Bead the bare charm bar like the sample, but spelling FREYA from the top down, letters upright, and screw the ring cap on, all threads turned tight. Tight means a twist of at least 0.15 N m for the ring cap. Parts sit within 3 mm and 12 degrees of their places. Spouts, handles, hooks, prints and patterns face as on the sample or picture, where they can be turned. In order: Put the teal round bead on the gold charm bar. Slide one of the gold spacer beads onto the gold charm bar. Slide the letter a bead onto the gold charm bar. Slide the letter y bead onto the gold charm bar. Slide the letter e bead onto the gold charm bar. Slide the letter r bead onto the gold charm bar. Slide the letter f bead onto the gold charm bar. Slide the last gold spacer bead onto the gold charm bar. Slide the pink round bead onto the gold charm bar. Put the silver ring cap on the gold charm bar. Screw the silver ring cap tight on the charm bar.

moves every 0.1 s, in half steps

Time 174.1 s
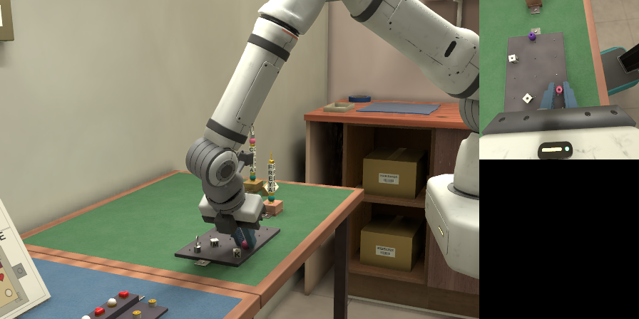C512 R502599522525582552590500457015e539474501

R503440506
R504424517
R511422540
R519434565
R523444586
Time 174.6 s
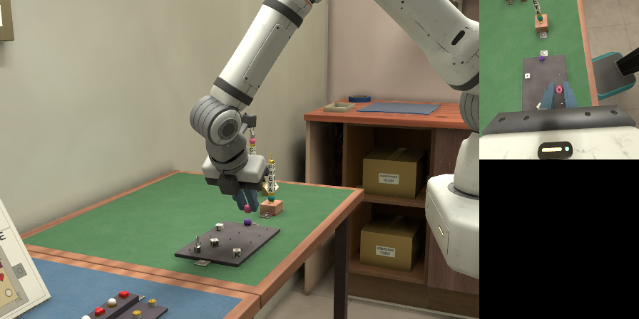C512 R504582530524582552590500457015e548462507

R524452592
R525454594
R525454594
R523456594
R523456594
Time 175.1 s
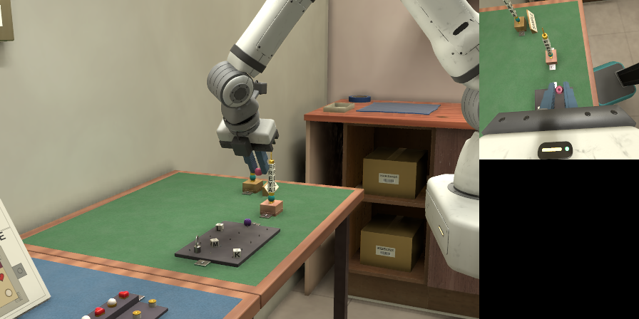C512 R510569555525582551590500457015e558453520

R525458594
R525460594
R524474590
R521488584
R517500565
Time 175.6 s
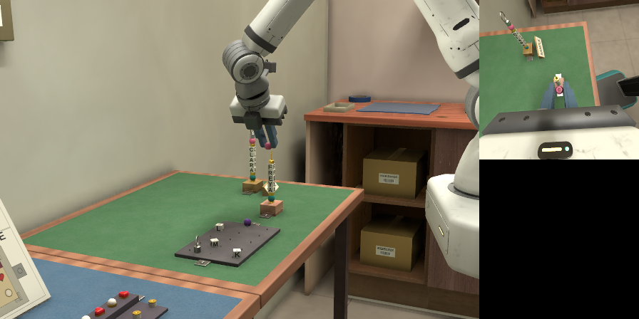C512 R516562578525582551590500457015e566449531

R512504544
R505504521
R501502506
hold
hold
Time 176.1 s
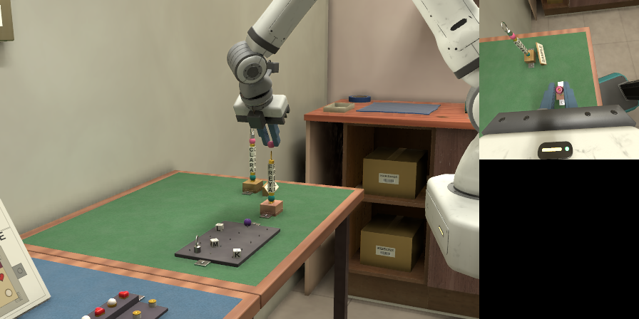C512 R518563584525582552590500457015e566449534

R500508500
R500518500
R500524500
R500524498
R500524498
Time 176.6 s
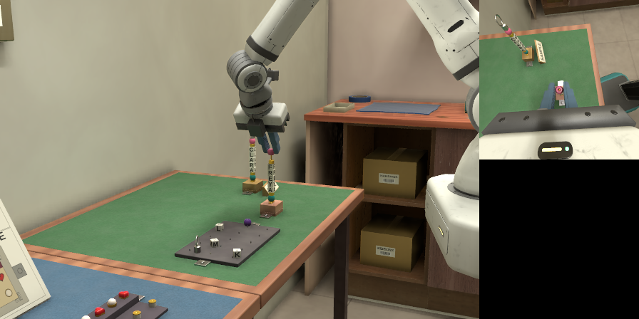C512 R518567584525582552590500457015e563451534

R500524500500500500508
R502516500
hold
hold
R500498500
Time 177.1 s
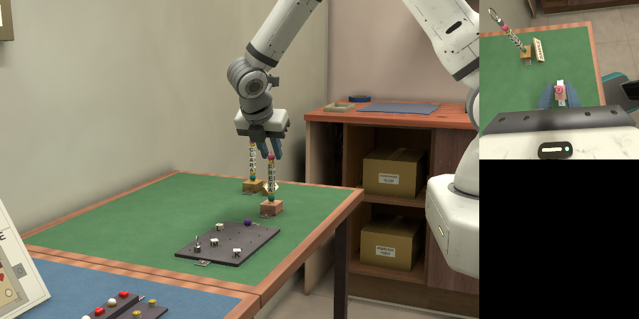C512 R518570584525582552590500457023e562452535

hold
hold
hold
R492498485
R484498470498500500500
R473498448494492501500
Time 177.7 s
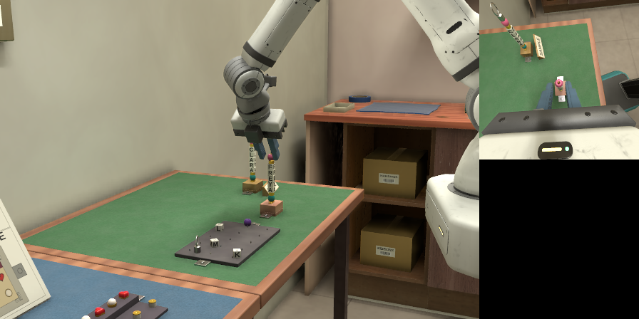C512 R516570580525582551590499457023e561452534

R465502433488484500500
R456510421480476501500
R451520417475472503500
R449528416475470503500
R449534416475470503500
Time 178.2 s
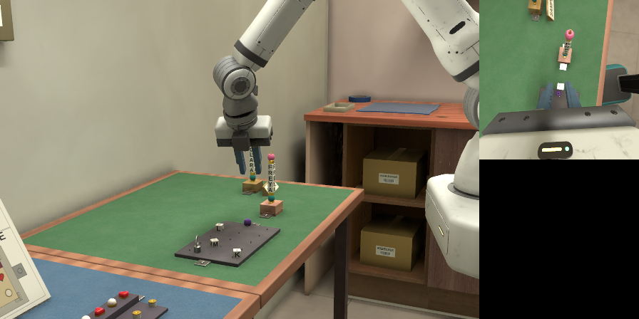C512 R504574559513591539598495480023e559453527

R447536416473470502500
R447536418473470502500
R447534416475470503500
R449534416475470503500
R447534414475470503500
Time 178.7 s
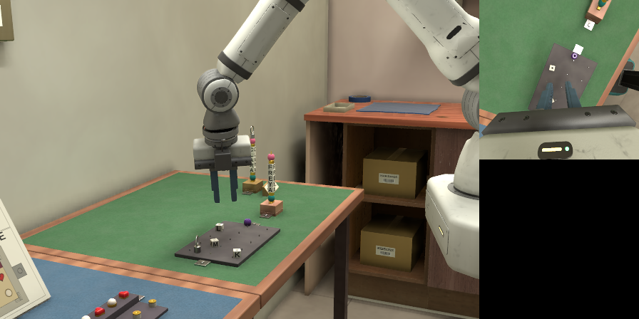C512 R490584537504598520600495508023e552458521

R447534416473470502497
R450534420476472501500
R454532427478474501500
R465526443482480502500
R477518463488488502500
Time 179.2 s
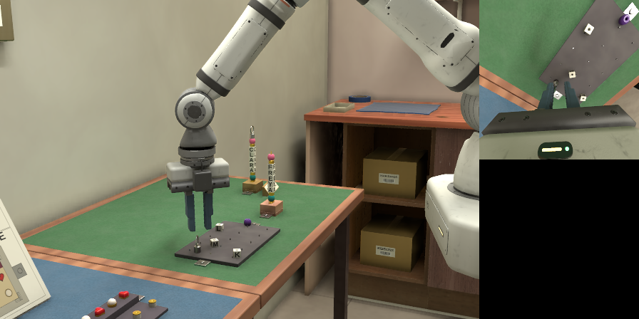C512 R479592518501600502595499530020e544466517

R488508482494494501500
hold
R500498500
hold
hold
hold
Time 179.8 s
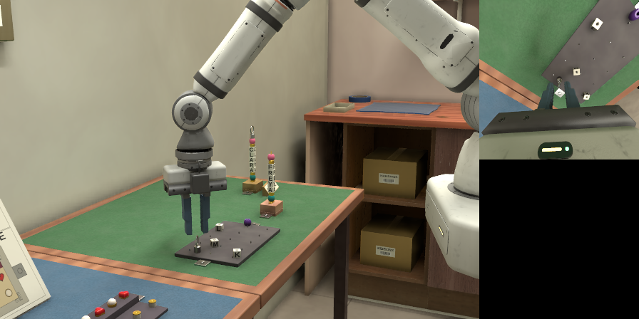C512 R478592517500600500595500532020e543467517

R502510500
R502522500
R500534500
R500536502
R500530500
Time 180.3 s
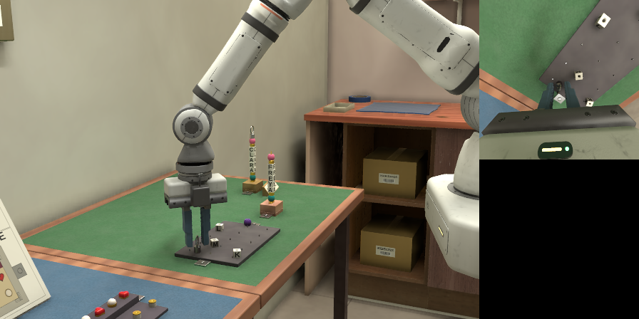C512 R478599517500600500595500532020e540470517

R500520500
R500512500
hold
hold
R502498500500500500495
hold
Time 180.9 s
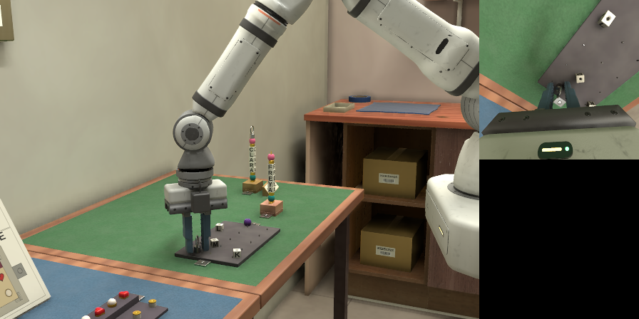C512 R478601517500600500595500532020e538472517

R500498500500500500495
R500498500500500500495
hold
R500500500500500500496
hold
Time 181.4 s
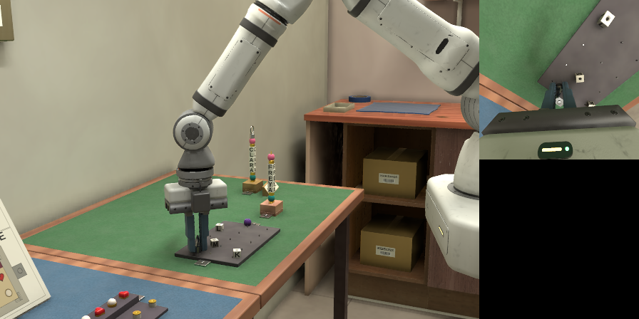C512 R478601517500600500595500532012e538472517

hold
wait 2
R500484500
R502464500
R504436503500494502500
R507420509500488500500
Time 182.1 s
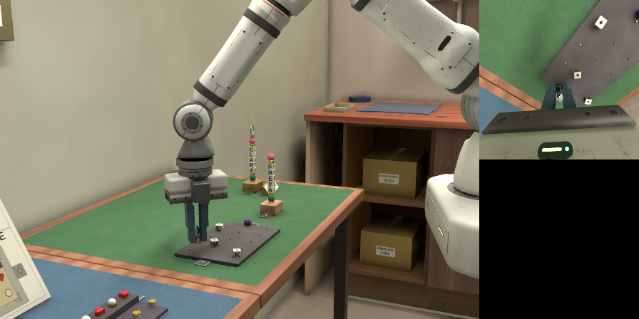C512 R478594517500600500594500533012e542468517

R518416529500484500500
R531426551500484500500
R545442573500484500500
R551456584500484498500
R552462588500484498500
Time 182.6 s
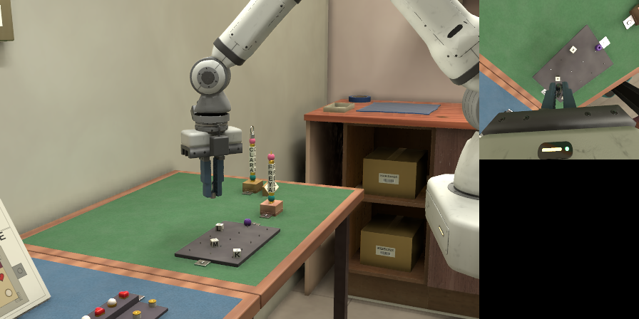C512 R487577532500600500588501547012e555455524

R552464590500484498500
R554464590502484500500
R554464588502486500500
R552462588502486500500
R552464588500484498500
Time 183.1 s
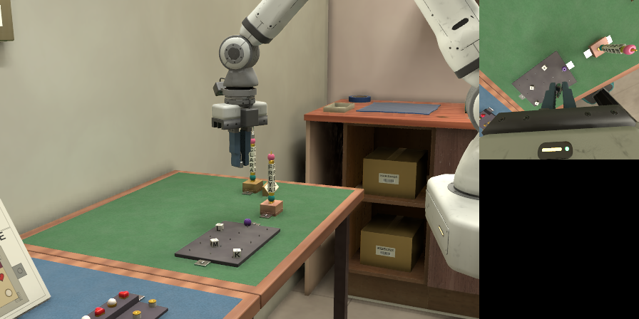C512 R500567555499600500581501558012e568448533

R554466588500484498500
R552468588500486500500
R551474584502486500500
R548484579502486498500
R536494561502490498500
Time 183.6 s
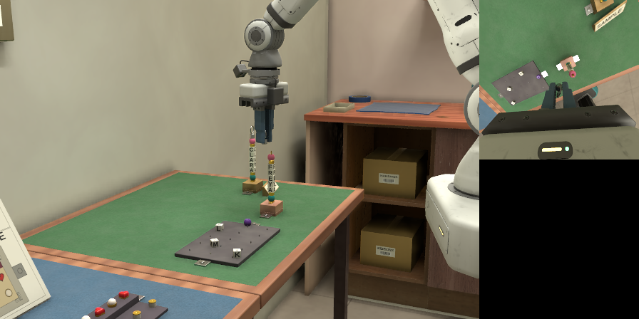C512 R514560577500600500572500569012e577445540

R525500542500494500500
R511502520
hold
R500500500
hold
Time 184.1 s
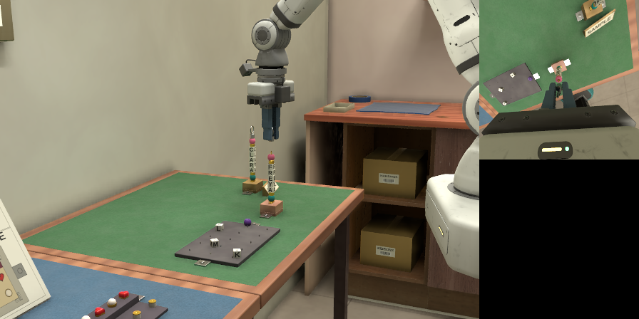C512 R517560583500600500571500571012e579445543

R500500500
R500510498
R498520498
R498524498
R500522500
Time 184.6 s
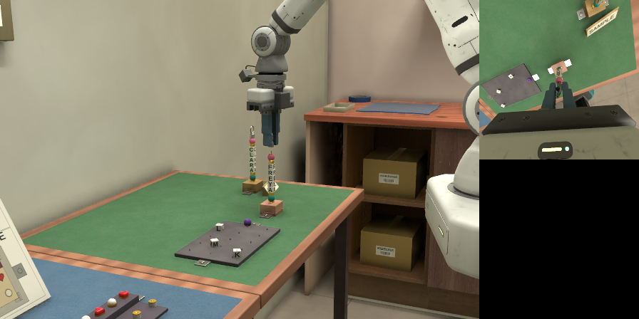C512 R517564583500600500571500571012e577446544

R502518500
R500516500
R500514500
R500512498
R500506500
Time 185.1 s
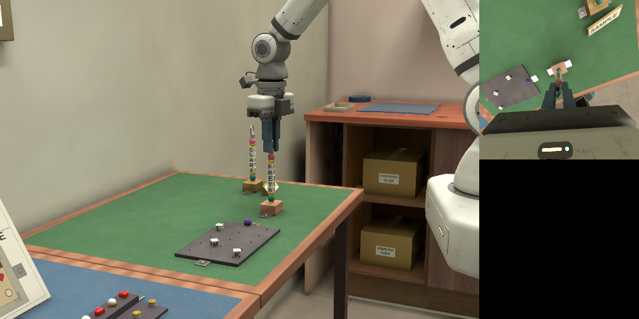C512 R517567583500600500571500571012e575447545

R500506500
hold
hold
R500506500500544500490
R500506500500588500500
R500506500500608500500
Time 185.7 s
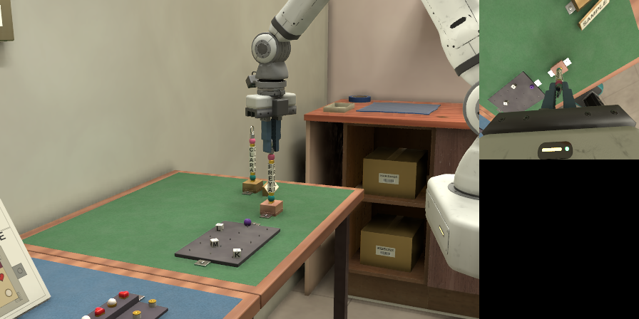C512 R517567583500600500588500547012e575447545

R500506500500610500500
R500506500500610500500
R500506500500610502500
R498506500500610502500
R498506500500610502500
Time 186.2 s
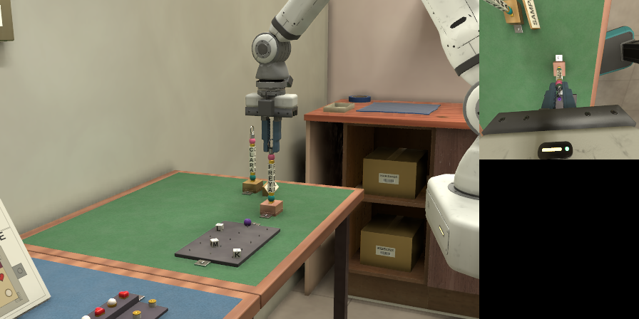C512 R517567583500600500588500453011e575447545

R498506500498610502500
R498506500500610502500
R498506500500610502500
R498504500500612502500
R498504502500612502500
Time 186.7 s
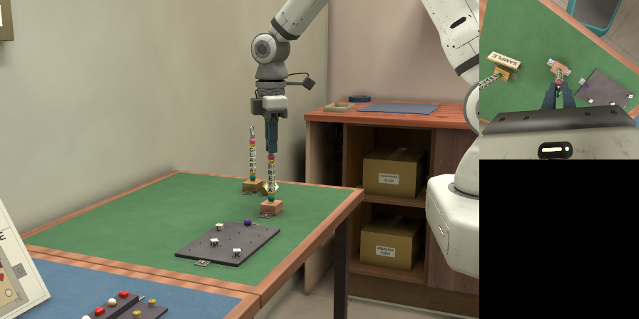C512 R517567582501600500509500400011e575447545

R498504502500610502500
R498504502500610502500
R498504502502610502500
R498504502502610502500
R498504502502610502500
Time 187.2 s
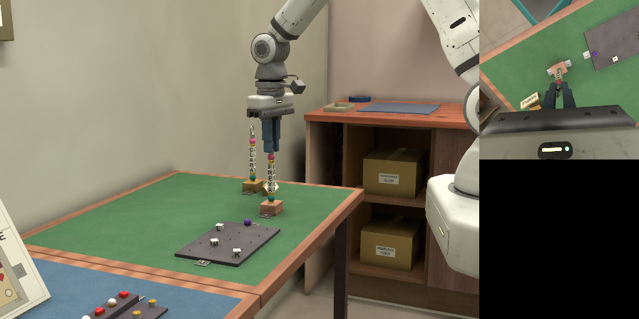C512 R517567582501600499422500437011e575447545

R498504502502612502500
R500504502502612502500
R500504502502610502500
R500504502502610500500
R498504502502610500500
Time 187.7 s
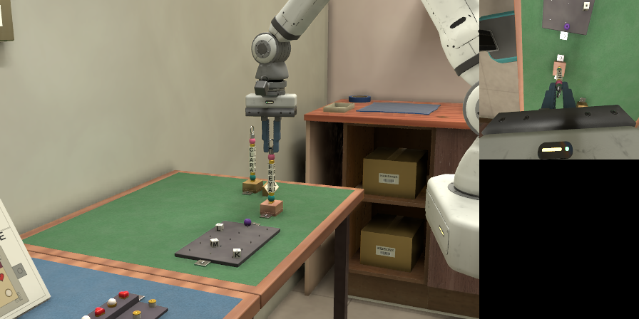C512 R517567582500600499405500531011e575447545

R500504502502610500500
R500504502500610502500
R500504502500612502500
R500504502500612500500
R500504500500610500500
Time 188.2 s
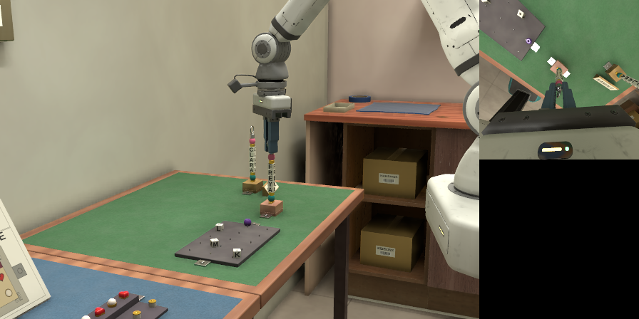C512 R517567583500600499474501596011e575447545

R500504500500610500500
R500504500500604500500
R500504500500566500500
R500502500500526500500
hold
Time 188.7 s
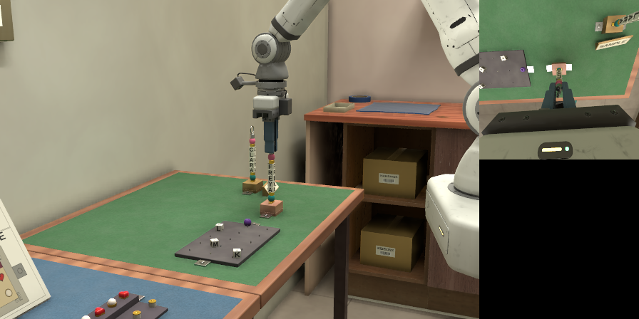C512 R517567583500600500540500592011e575447545

hold
R500504500500500500515
hold
hold
hold
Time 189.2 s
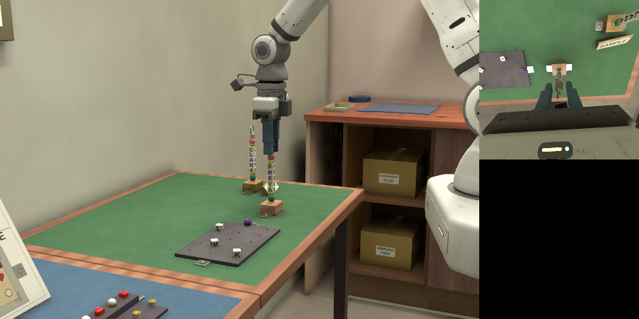C512 R517568583500600500541500591026e575447545

R500498500500494500500
R500498500500458500500
R500498500500416500500
R500498500502394500500
R500500500502390500500
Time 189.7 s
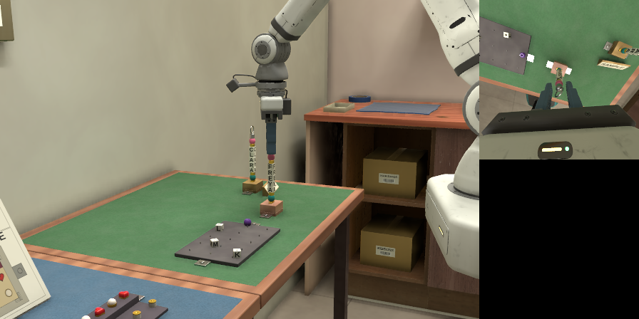C512 R517568583500600500492500600026e575447545

R500500500500390500500
R500500500500392498500
R500500500500392500500
R500500500500390500500
R500498500500390500500
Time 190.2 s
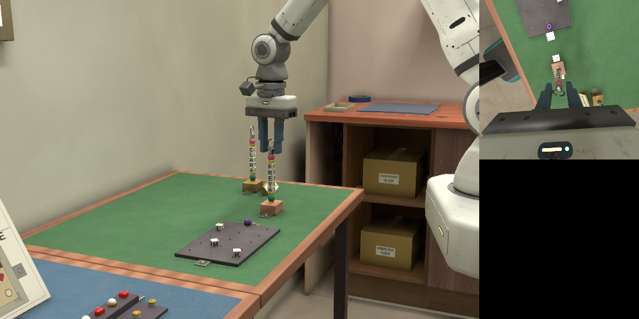C512 R517568583500600500412500548026e575447545

R500498500502390500500
R500500500502390500500
R502500500500390498500
R500500500500390498500
R500500500500390500500
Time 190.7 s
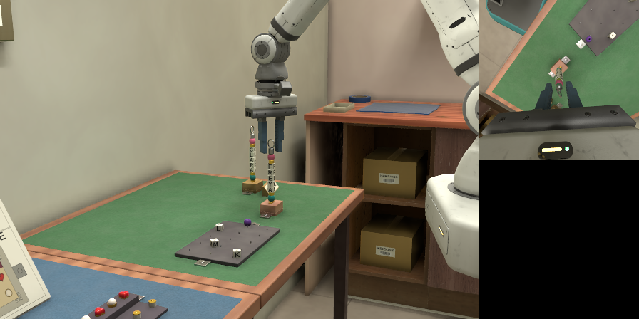C512 R517568583500600500412500452026e575447545

R500500500500390500500
R500498500500392500500
R500498500502392500500
R500500500502390500500
R502500500500390500500
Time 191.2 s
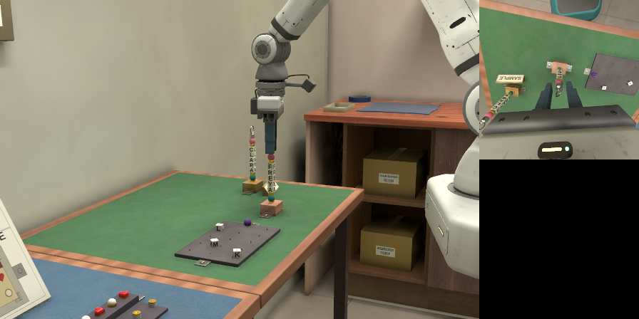C512 R517567583500600500491500400026e575447545

R500500500500390498500
R500500500502390500500
R500498500502390500500
R500498500500390500500
R500498500500390498500
